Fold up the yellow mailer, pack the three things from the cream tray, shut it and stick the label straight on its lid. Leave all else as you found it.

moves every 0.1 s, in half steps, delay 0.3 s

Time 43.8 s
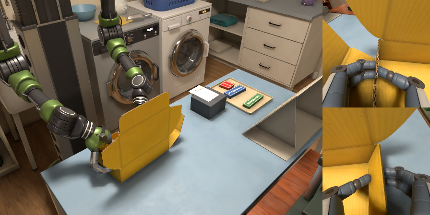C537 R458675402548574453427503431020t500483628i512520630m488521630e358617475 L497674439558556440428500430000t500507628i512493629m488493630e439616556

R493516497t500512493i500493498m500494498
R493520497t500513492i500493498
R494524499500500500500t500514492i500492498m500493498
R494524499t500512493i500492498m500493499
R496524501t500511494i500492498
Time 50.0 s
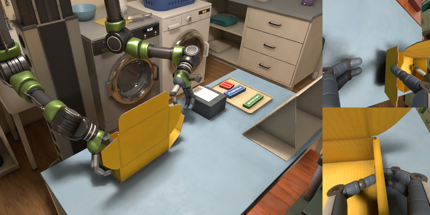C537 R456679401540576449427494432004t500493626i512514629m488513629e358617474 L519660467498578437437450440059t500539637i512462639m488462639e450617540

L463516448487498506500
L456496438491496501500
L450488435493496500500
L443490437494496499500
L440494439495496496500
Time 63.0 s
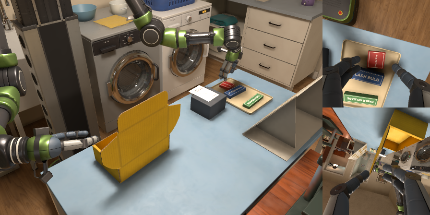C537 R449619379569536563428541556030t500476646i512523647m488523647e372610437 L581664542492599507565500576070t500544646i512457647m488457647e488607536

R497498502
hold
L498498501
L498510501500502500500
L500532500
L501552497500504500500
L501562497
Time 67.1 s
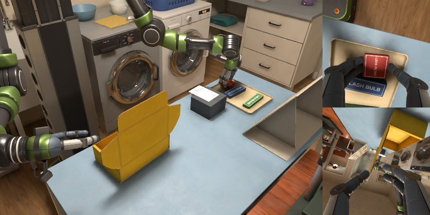C537 R449619379569536563428541556030t500476646i512523647m488523647e372610437 L582672542494600507566499575051t500533645i512465647m488465646e489607536

L435430457447446453500
L422456444437440460500
L410480430432436471500
L404492424429434480500
L400500422430432489500
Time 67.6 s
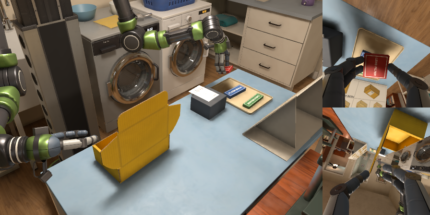C537 R448619379569536563428541556030t500476646i512523647m488523647e372610437 L571650533533593483542502591051t500533645i512465647m488465646e462616539

L399502421429432494500
L397502417429432502500
L396504416428432507500
L395504414431430515500
L392504411431432522500
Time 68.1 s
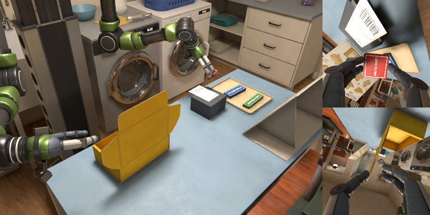C537 R449619379569536563428541556030t500476646i512523647m488523647e372610437 L552649516556575463500544590051t500533645i512465647m488465646e442617543

L389502408432432528500
L386502405434434534500
L385500403437434539500
L386500401441436544500
L386500401445436551500
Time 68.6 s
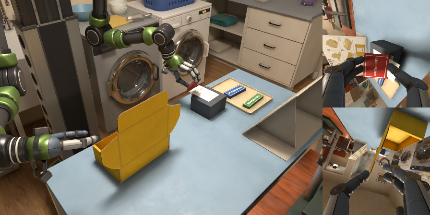C537 R448619379569536563428541556030t500476646i512523647m488523647e372610437 L528649496568562461453578542051t500533645i512465647m488465646e426614553

L387500400451436557500
L394500398457434562500
L400502396464434565500
L406502395471434568500
L410504394476434569500
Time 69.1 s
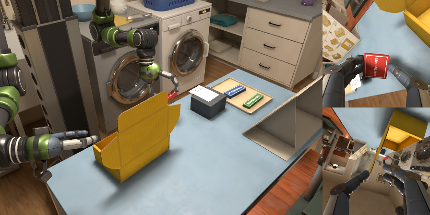C537 R448619379569536563428541556030t500476646i512523647m488523647e372610437 L501649472561573470421554472051t500533645i512465647m488465646e431613563

L417504394483434572500
L419504393489438570500
L414504389497464553500
L407506382501496531500
L410518375506518513500
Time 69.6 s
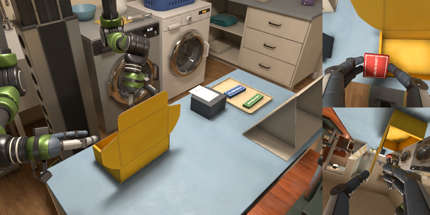C537 R449619379569536563428541556030t500476646i512523647m488523647e372610437 L483650451534592480430510429051t500533645i512465647m488465646e441616554

L421530377509524506500
L447526413507518503500
L475514454
L492502488500506500500
L500498500
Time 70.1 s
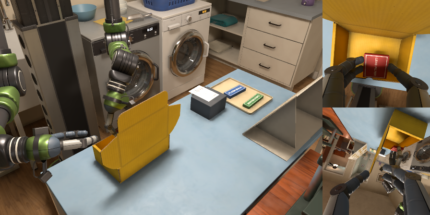C537 R448619379569536563428541556030t500476646i512523647m488523647e372610437 L463654425515598485430500429051t500533645i512465647m488465646e449616531

hold
L503502501
L506522498498500501500
L511546495
L509566496
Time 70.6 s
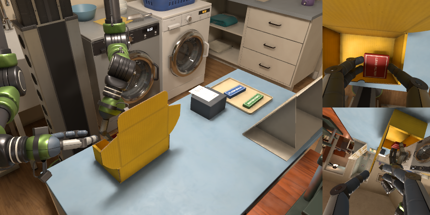C537 R448619379569536563428541556030t500476646i512523647m488523647e372610437 L462655422515598485427500431051t500533645i512465647m488465646e449616526

L506572498
L503574501
L503572501
L503556501
L502538499
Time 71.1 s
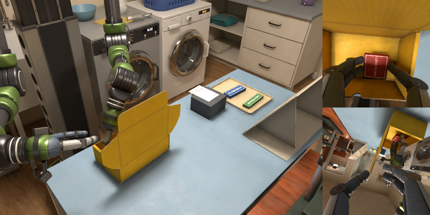C537 R448619379569536563428541556030t500476646i512523647m488523647e372610437 L463667420514598485427500431051t500533645i512465647m488465646e450616526

hold
L501506502
hold
hold
L499498503
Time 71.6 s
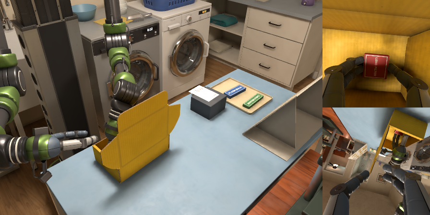C537 R448619379569536563428541556030t500476646i512523647m488523647e372610437 L464677420514598485427500431051t500533645i512465647m488465646e450615525

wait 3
Lt500494499i500506499m500504500
Lt500499500i500501500m500501500
Lt500501500i500499500m500499500
L501500502t500502500i500497500m500498500
Lt500503500i500496500m500496500
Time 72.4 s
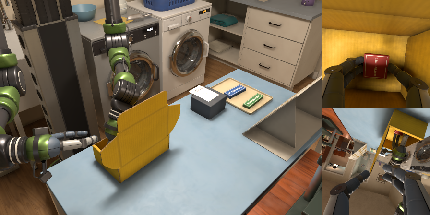C537 R448619379569536563428541556030t500476646i512523647m488523647e372610437 L464677420514598485427500431051t500534645i512465647m488465646e450615525

Lt500503500
Li500498500m500496500
hold
Lm500497500
L499498503m500497500
L499486503
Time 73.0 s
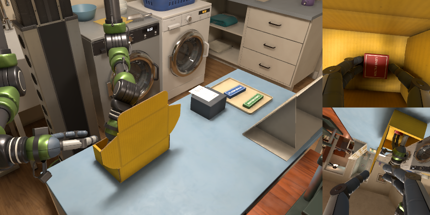C537 R448619379569536563428541556030t500476646i512523647m488523647e372610437 L464677420514598485427500431059t500538645i512461647m488462646e450615525

L499456506
L498424508t500502500m500502500
L499406510
L502400521t500498500i500504500m500505501
L514398553t500499500i500501500m500501501
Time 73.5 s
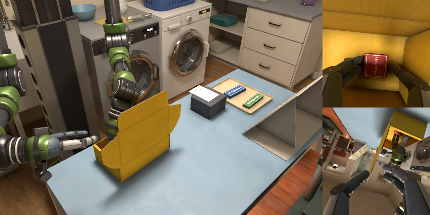C537 R448619379569536563428541556030t500476646i512523647m488523647e372610437 L464675420514598485427500431061t500538645i512461647m488459646e450616525

L533408589500494500500t500495499i500504499m500503500
L562438615501484502500t500499500i500501500m500501500
L588470624501470502500t500496500i500503500m500503500
L603490626502460503500t500500501i500501500m500501500
L608498625502454503500m500502500
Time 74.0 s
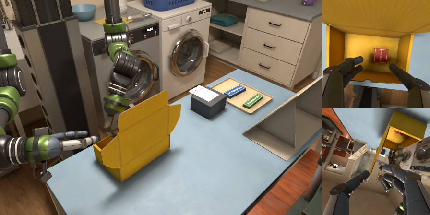C537 R448619379569536563428541556030t500476646i512523647m488523647e372610437 L466653428514598484428499431058t500537645i512463647m488462647e449616531

L609500624502452503500t500501500m500501500
L613500622501452502500
L620500615501450502500
L627500608501450502500
L633500599502450503500
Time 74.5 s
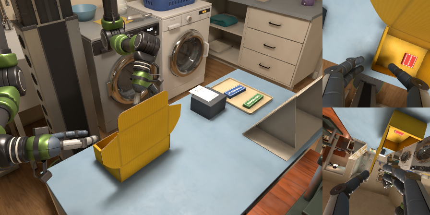C537 R449619379569536563428541556030t500476646i512523647m488523647e372610437 L490649458515598489454498411054t500536646i512465646m488465647e441617549

L639502593502452503500
L641502589502452503500
L641502589501452502500
L644500589501450502500
L644500589501450502500
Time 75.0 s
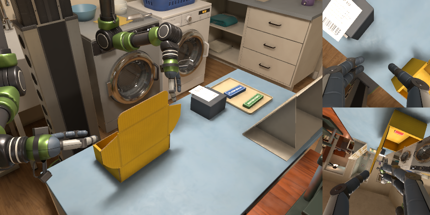C537 R448619379569536563428541556030t500476646i512523647m488523647e372610437 L518649481515599495490497401054t500536645i512465646m488465647e442617544

L644500589501450502500
L641500589502450503500
L642500588502452503500
L642504588501452502500
L638520588501452502500
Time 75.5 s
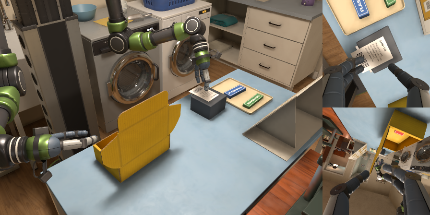C537 R449619379569536562428541556030t500476646i512523647m488523647e372610437 L546649499513599500523497403054t500536645i512465646m488465647e455617539

L628542588501456502500
L612576582501470502500
L586590568502484499500
L552568542
hold
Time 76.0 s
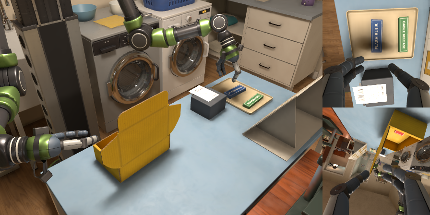C537 R449619379569536562428541556030t500476646i512523647m488523647e372610437 L577652518508600505557499418054t500536645i512465646m488465647e478612539

hold
hold
hold
L500520500500502500500t500501500i500499500m500499500
L502542499500504500500
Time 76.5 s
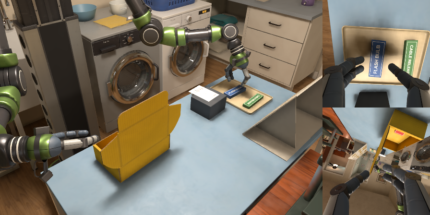C537 R449619379569536562428541556030t500476646i512523647m488523647e372610437 L589665527508600506562500422054t500536645i512465646m488465647e487608540

L499558498
L499558498t500501500i500499500
L497546499
L498532501501500497500
hold
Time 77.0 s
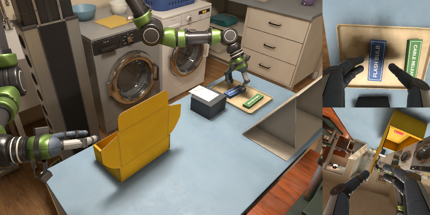C537 R449619379569536563428541556030t500476646i512523647m488523647e372610437 L589671527508600506561500421055t500537645i512465646m488464647e488607540

hold
hold
L498502501t500496500i500504500m500504500
Lt500495500i500505500m500505500
Lt500495500
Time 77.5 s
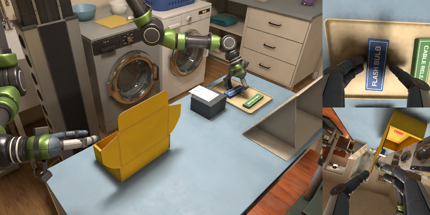C537 R448619379569536563428541556030t500476646i512523647m488523647e372610437 L589677527509599506561500421056t500537645i512464646m488464646e488607540

Lt500495500i500505500
Lt500495500i500505500m500505500
Lt500495500i500505500
Lt500495500i500505500
Lt500501500i500499500m500504500
